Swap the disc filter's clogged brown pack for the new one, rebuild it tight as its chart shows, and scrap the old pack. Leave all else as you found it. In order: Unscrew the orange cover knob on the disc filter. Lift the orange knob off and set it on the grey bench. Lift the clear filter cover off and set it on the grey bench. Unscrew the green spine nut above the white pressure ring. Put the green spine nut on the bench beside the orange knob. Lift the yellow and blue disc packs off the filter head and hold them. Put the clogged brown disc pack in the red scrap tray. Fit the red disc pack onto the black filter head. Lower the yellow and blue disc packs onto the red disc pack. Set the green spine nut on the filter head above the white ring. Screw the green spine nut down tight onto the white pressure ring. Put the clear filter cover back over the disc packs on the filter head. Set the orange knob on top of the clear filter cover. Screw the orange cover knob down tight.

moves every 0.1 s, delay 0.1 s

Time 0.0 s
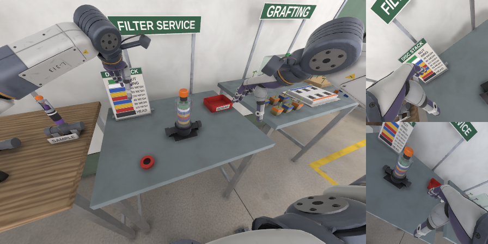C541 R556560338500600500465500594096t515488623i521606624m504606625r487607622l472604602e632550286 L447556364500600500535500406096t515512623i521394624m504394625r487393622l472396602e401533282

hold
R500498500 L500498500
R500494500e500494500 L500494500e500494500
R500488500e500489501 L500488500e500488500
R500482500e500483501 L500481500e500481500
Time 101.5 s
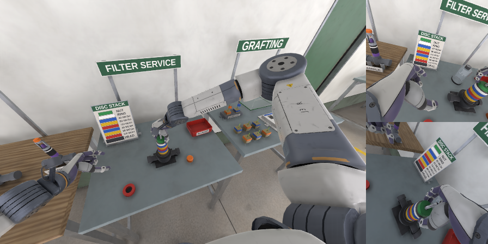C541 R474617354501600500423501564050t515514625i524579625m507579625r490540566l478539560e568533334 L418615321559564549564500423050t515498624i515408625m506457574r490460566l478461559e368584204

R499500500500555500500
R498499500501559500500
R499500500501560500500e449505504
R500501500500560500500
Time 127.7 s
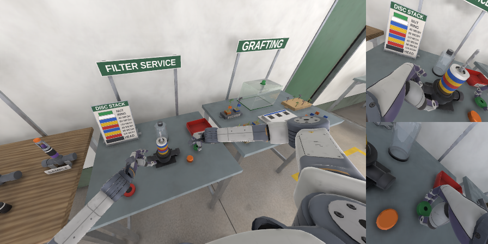C541 R523656372500600499466501594035t516521624i523571625m506571625r490543556l478542551e602572321 L458639341563557552564500423050t515498624i515408625m506457574r490460566l478461559e398623228

R500503500 L505501504
R500507500 L511501509
R500510500 L521502517
R500510500 L527502522
L527503522
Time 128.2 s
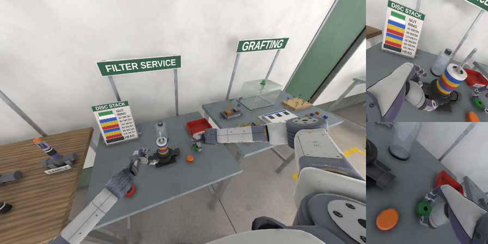C541 R523658372500600499466501594035t516521624i523571625m506571625r490543556l478542551e602573321 L462640345563557553564500423050t515498624i515408625m506457574r490460566l478461559e402625232

L522501518e519504521
L516501513e514502517
L512500511e510501513
L508500507
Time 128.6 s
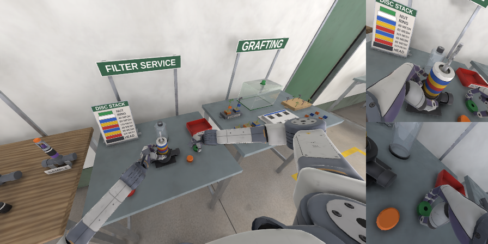C541 R523659372500600499466500594035t516521624i523571625m506571625r490543556l478542551e602574321 L470641352563557552564500423050t515498624i515408625m506457574r490460566l478461559e409627240

Rt501518496i499492498m500492498
hold
hold
Rt500513498i499493499m500494499 Lt500494500i500508500
Rt500504500i500498500m500498500 Lt500488500i500514500
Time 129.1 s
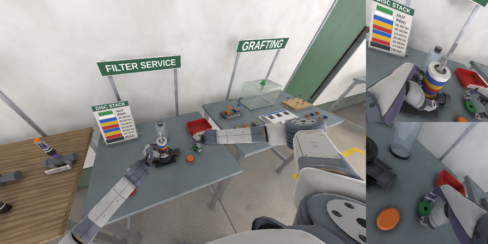C541 R523659372500600499465500594035t516521624i524571625m506571625r490543556l478542551e602574321 L472640354563557552564500423050t515498624i515409625m506457574r490460566l478461559e411628242

R501502500t500499500i500501500m500501500 Lt500488500i500514500
Rt500497500i500503500m500503500 Lt500489500i500512500
Rt500495500i500505500m500505500 Lt500491500i500499500
Rt500488500i500514500m500514500r500498504l500498504 Lt500495500i501508500m500500499r500500499
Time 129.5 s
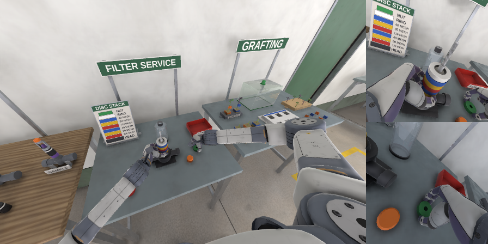C541 R523659372500600499465501594039t516519625i524572625m506572625r490543556l478542551e602574321 L472640354563557553564500423033t515487625i515421625m506457574r490460566l478461559e411628242

Rt500488500i500515500m500516500r500499504l500499503 Lt501487498i502517498m500500497r500500497l501499498
Rt500493499i500514499m500515499r500498507l501498506 Lt501481496i502526495
R500501501t500499499i500506499m500509499 Li502524495m500500497r500500497l501499497
Rt500502500i500498500r500500504l500500503 Lt501477495i502526494m500500497r500500497l501500497
